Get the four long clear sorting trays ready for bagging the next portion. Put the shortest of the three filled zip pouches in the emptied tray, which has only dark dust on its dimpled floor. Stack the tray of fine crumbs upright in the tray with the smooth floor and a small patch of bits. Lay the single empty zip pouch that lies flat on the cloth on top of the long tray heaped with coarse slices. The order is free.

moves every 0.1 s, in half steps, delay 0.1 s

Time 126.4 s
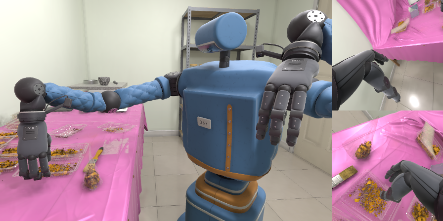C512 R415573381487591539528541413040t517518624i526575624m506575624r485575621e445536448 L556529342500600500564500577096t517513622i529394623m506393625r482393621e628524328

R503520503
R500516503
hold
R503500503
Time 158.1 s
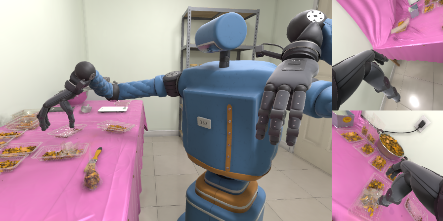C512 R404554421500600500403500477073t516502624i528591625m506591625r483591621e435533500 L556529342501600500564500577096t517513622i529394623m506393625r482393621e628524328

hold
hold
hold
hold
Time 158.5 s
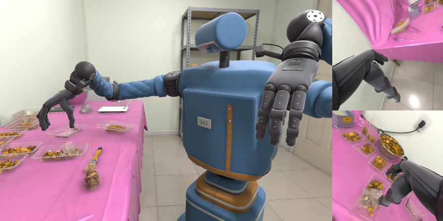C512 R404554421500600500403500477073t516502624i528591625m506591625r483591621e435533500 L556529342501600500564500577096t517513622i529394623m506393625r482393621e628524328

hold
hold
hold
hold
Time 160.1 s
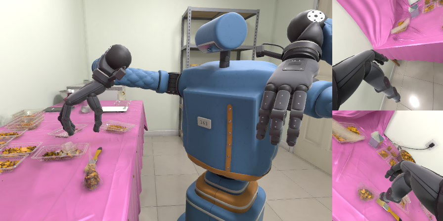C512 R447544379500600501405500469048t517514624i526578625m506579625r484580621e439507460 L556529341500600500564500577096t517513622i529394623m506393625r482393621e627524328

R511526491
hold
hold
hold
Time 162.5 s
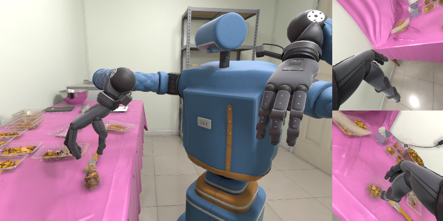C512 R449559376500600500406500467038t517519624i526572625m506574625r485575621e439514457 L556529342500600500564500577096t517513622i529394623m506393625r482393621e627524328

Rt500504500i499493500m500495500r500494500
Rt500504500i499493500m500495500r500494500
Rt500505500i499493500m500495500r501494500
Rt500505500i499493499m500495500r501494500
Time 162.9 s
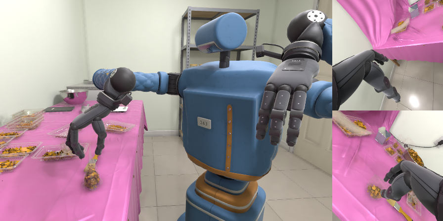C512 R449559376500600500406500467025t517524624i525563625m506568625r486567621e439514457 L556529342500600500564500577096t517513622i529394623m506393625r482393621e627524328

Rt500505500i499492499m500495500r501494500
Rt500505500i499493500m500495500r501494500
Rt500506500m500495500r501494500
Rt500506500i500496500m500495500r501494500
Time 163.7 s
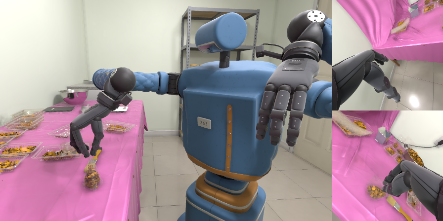C512 R449559376500600500406500467000t517537624i524552625m506554625r487552621e439514457 L556529342500600500564500577096t517513622i529394623m506393625r482393621e627524328

Rt500507500m500494500
Rt500505498i500497499m500498499
Rt501510497i499493498m500497498
Rt501512496i499492497m500496498
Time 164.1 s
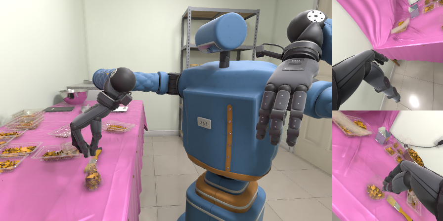C512 R449559376500600500406500467000t517538625i524552625m506550625r487547621e439514457 L556529342500600500564500577096t517513622i529394623m506393625r482393621e627524328

hold
R501494504
R500482503
R501464502e503480497
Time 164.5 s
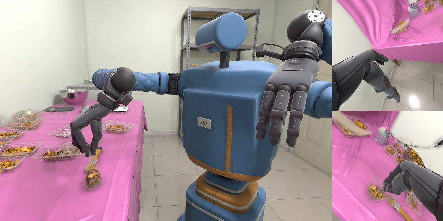C512 R449558377500600501406500467000t516537625i524550625m506549625r487547621e439514457 L556529342500600500564500577096t517513622i529394623m506393625r482393621e627524328

R501450502e504470499
R501442502
R501446502
R501458502
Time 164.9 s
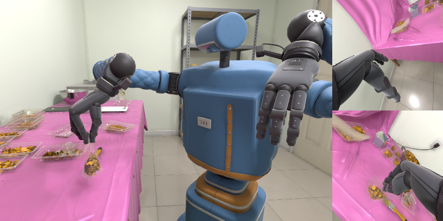C512 R449547376500600500406500467000t516537625i524550625m506549625r487547621e440508457 L556529342500600500564500577096t517513622i529394623m506393625r482393621e628524328

R501476502
hold
hold
hold
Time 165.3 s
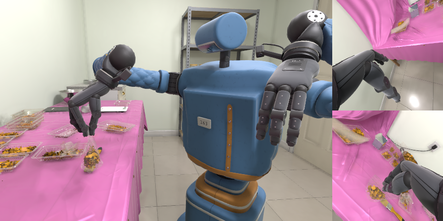C512 R449544376500600501406501467000t516537625i524550625m506549625r487547621e441506456 L556529342500600500564500577096t517513622i529394623m506393625r482393621e628524328

hold
hold
hold
hold
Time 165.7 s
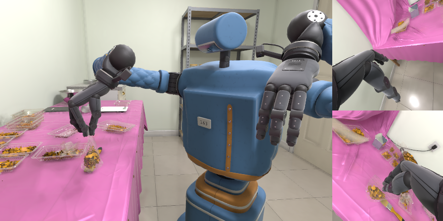C512 R449544376500600500406500467000t516537625i524550625m506549625r487547621e441506456 L556529342500600500564500577096t517513622i529394623m506393625r482393621e628524328

hold
hold
hold
hold
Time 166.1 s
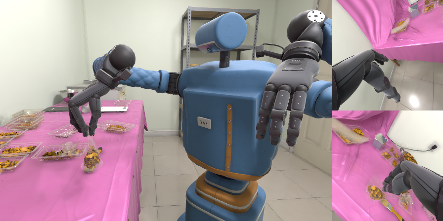C512 R449544376500600500406500467000t516537625i524550625m506549625r487547621e441506456 L556529342500600500564500577096t517513622i529394623m506393625r482393621e628524328

hold
hold
hold
hold
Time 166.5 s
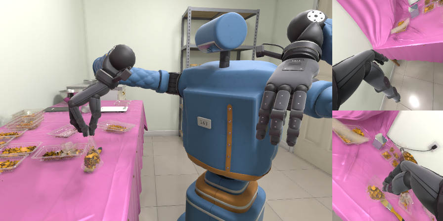C512 R449544376500600500406500467000t516537625i524550625m506549625r487547621e441506456 L556529342500600500564500577096t517513622i529394623m506393625r482393621e628524328

hold
hold
hold
hold
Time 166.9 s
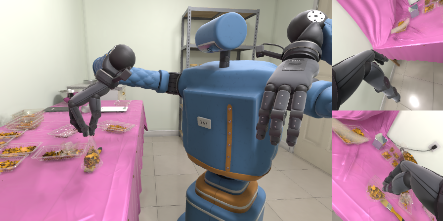C512 R449544376500600500406500467000t516537625i524550625m506549625r487547621e441506456 L556529342500600500564500577096t517513622i529394623m506393625r482393621e628524328

hold
hold
hold
hold
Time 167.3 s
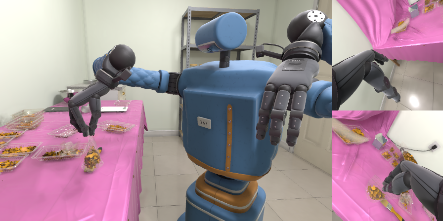C512 R449544376500600500406500467000t516537625i524550625m506549625r487547621e441506456 L556529342500600500564500577096t517513622i529394623m506393625r482393621e628524328

hold
hold
hold
hold
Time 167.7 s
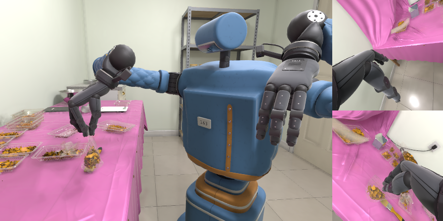C512 R449544376500600500406500467000t516537625i524550625m506549625r487547621e441506456 L556529342500600500564500577096t517513622i529394623m506393625r482393621e628524328

hold
hold
hold
hold
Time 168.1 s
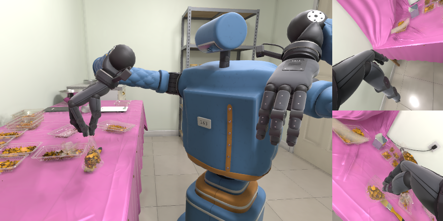C512 R449544376500600500406500467000t516537625i524550625m506549625r487547621e441506456 L556529342500600500564500577096t517513622i529394623m506393625r482393621e628524328

hold
hold
hold
hold
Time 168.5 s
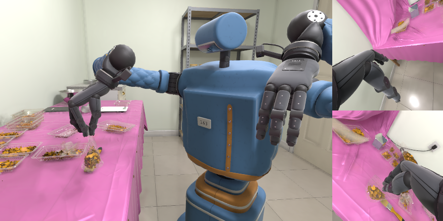C512 R449544376500600500406500467000t516537625i524550625m506549625r487547621e441506456 L556529342500600500564500577096t517513622i529394623m506393625r482393621e628524328

R486480524498502501500
R471464550498506501500e489474546
R456458573500508500500e485468570
R446464589502510499500e484480581
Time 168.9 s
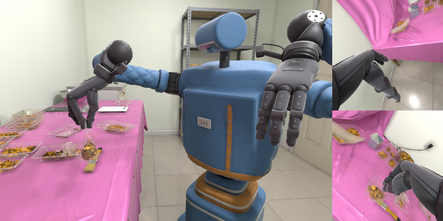C512 R444539383500600500405499470000t516537625i524550625m506549625r487547621e439503462 L556529342500600500564500577096t517513622i529394623m506393625r482393621e628524328

R438478598502514499500
R436492602500514500500
R436496602500514500500
R438498601500512500500
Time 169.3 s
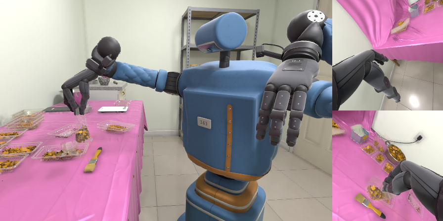C512 R430535405500600500402500479000t516537625i524550625m506549625r487547621e435502482 L556529342500600500564500577096t517513622i529394623m506393625r482393621e628524328

R438498601500512500500e505514591
R438498601500514500500
R438496601501514502500
R438498601503514500500
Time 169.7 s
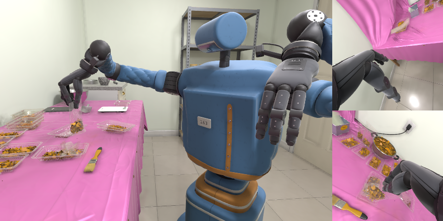C512 R416535427500600499401500489000t516537625i524550625m506549625r487547621e436506504 L556528342500600500564500577096t517513622i529394623m506393625r482393621e628524328

R438498601502514499500
R438498601500514500500
R437496599501512502500
R438496598501512502500
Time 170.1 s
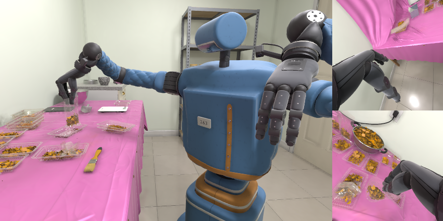C512 R402535449500600500400500499000t516537625i524550625m506549625r487547621e441512521 L556529342501600500564500577096t517513622i529394623m506393625r482393621e628524328

R439496599500514500500
R439498599500514500500
R441508595501514502500
R448520587500512503500
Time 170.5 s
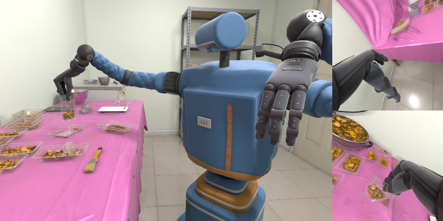C512 R387536471501600500400501509000t516537625i524550625m506549625r487547621e447516532 L556528342500600500564500577096t517513622i529394623m506393625r482393621e628524328

R464540561500508503500
R483558532501504502500
R491566515500502500500
R498562510500502500500
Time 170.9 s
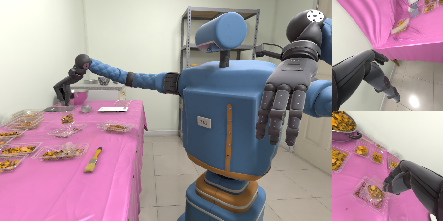C512 R380547482500600500401500514000t516537625i524550625m506549625r487547621e451519539 L556529342501600500564500577096t517513622i529394623m506393625r482393621e628524328

R501544504e502510506
R501528502e498508501
R503518500e498504501
R503510500e497500500
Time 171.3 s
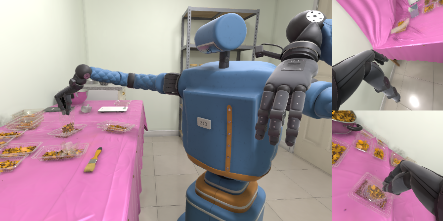C512 R379556483500600500401500515000t516537625i524550625m506549625r487547621e453521541 L556529342501600500564500577096t517513622i529394623m506393625r482393621e627524328

R503504500e496500498
hold
hold
hold
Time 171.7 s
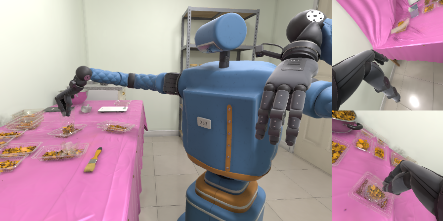C512 R379558483500600500401500515000t516537625i524550625m506549625r487547621e454521541 L556528342501600500564500577096t517513622i529394623m506393625r482393621e627524328

hold
hold
R504496499
hold
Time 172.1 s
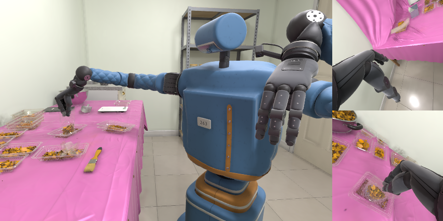C512 R380558483500600500401500515000t516537625i524550625m506549625r487547621e453521541 L556529342501600500564500577096t517513622i529394623m506393625r482393621e627524328

hold
hold
hold
hold
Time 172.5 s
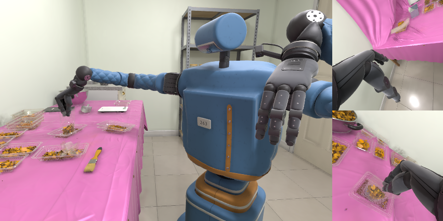C512 R380558483500600500401500515000t516537625i524550625m506549625r487547621e453521541 L556529342501600500564500577096t517513622i529394623m506393625r482393621e627524328

hold
hold
hold
hold
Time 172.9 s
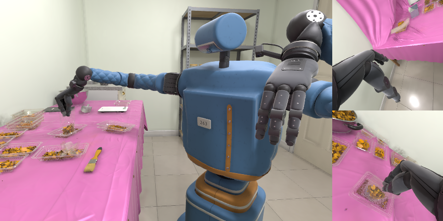C512 R380558483500600500401500515000t516537625i524550625m506549625r487547621e453521541 L556529342501600500564500577096t517513622i529394623m506393625r482393621e627524328

hold
hold
hold
hold
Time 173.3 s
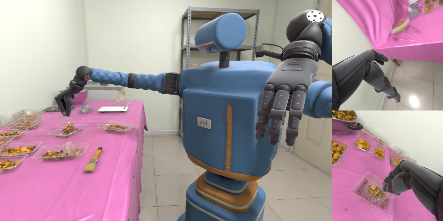C512 R380558483500600500401500515000t516537625i524550625m506549625r487547621e453521541 L556529342501600500564500577096t517513622i529394623m506393625r482393621e627524328

hold
hold
hold
hold
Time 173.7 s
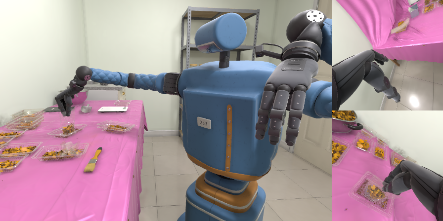C512 R380558483500600500401500515000t516537625i524550625m506549625r487547621e453521541 L556529342501600500564500577096t517513622i529394623m506393625r482393621e627524328

hold
hold
hold
hold
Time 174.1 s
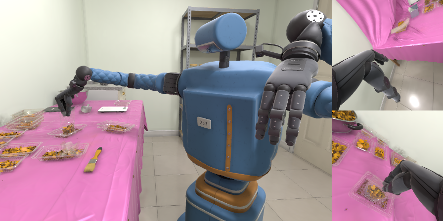C512 R380558483500600500401500515000t516537625i524550625m506549625r487547621e453521541 L556529342501600500564500577096t517513622i529394623m506393625r482393621e627524328

hold
hold
hold
hold
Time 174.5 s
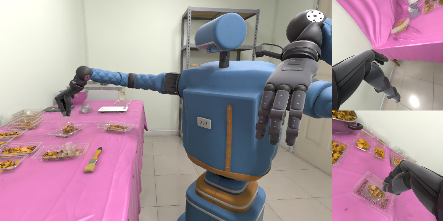C512 R380558483500600500401500515000t516537625i524550625m506549625r487547621e453521541 L556529342501600500564500577096t517513622i529394623m506393625r482393621e627524328

hold
hold
hold
hold
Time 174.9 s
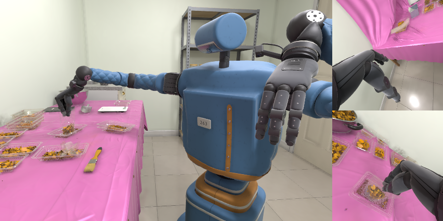C512 R380558483500600500401500515000t516537625i524550625m506549625r487547621e453521541 L556529342501600500564500577096t517513622i529394623m506393625r482393621e627524328

hold
hold
hold
Rt501506498i500501500m500504500r499507501
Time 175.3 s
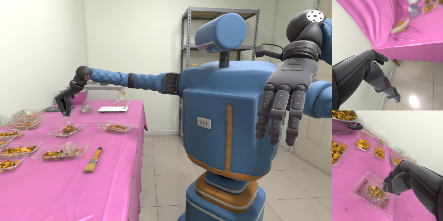C512 R380558483500600500401500515000t516537625i524550625m506549625r487547621e453521541 L556529342501600500564500577096t517513622i529394623m506393625r482393621e627524328

R503494500t500489500i502520503m500519501r498520502
Rt501474499i503530501m500528501r497530501
Rt501472499i503530500m500529500r497529499
Ri502518498m500517499r498517498
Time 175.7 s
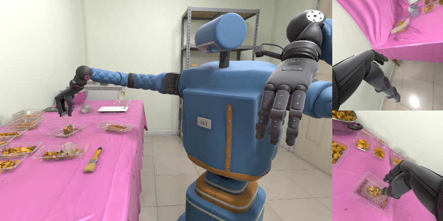C512 R380557483500600500401500515033t517521625i526570628m506571626r485571623e453521541 L556529342501600500564500577096t517513622i529394623m506393625r482393621e627524328

Rt500492499i501510498m500509499r499509498
Rm500504499
hold
Rr500501500
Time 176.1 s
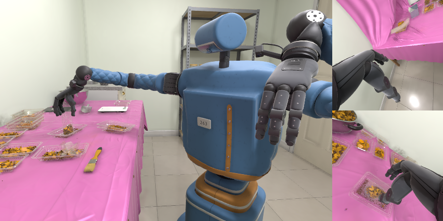C512 R380557483500600500401500515059t517509624i527584625m506585625r484585621e453521541 L556529342501600500564500577096t517513622i529394623m506393625r482393621e627524328

hold
hold
R501494502
hold
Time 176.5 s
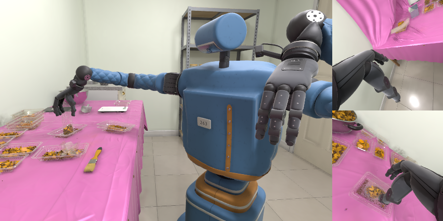C512 R380557483500600500401500515060t517508624i527585625m506585625r484585621e453521541 L556529342501600500564500577096t517513622i529394623m506393625r482393621e627524328

R503494500
hold
R503494500
R503486500
R503474500
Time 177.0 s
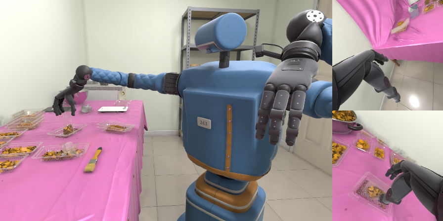C512 R380557483500600500401500515060t517508624i527585625m506585625r484585621e453521541 L556529342501600500564500577096t517513622i529394623m506393625r482393621e627524328

R503460500
R501448502
R501438502
R499432506
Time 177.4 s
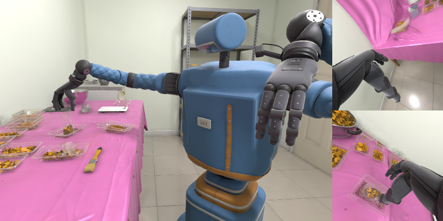C512 R380549483500600500401500515060t517508624i527585625m506585625r484585621e452520540 L556529342501600500564500577096t517513622i529394623m506393625r482393621e627524328

R489430530500486500500
R475430564500470500500
R468434586500462500500
R465438589500460500500
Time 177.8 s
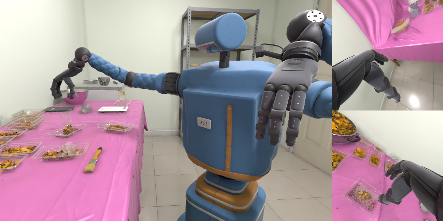C512 R377535490501600500400501504060t517508624i527585625m506585625r484585621e452519540 L556529342501600500564500577096t517513622i529394623m506393625r482393621e627524328

R468448578501464502500
R476460562500470503500
R488474536501482502500
R497488513501494502500
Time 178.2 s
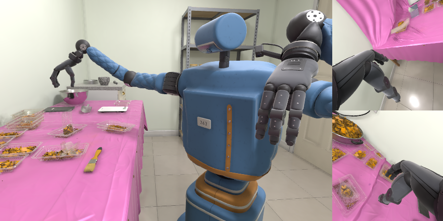C512 R369524507500600500403500477060t517508624i527585625m506585625r484585621e452518539 L556528342501600500564500577096t517513622i529394623m506393625r482393621e627524328

hold
hold
hold
hold
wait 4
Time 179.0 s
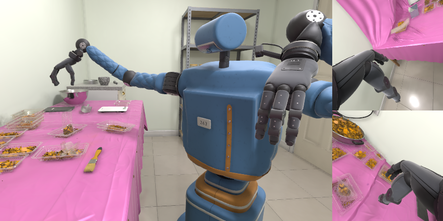C512 R368523509500600500403500474060t517508624i527585625m506585625r484585621e451517538 L556528342501600500564500577096t517513622i529394623m506393625r482393621e627524328

hold
hold
hold
hold
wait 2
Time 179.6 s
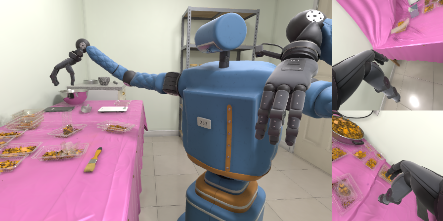C512 R368523509500600500403500474060t517508624i527585625m506585625r484585621e451517538 L556528342501600500564500577096t517513622i529394623m506393625r482393621e627524328

hold
hold
hold
hold
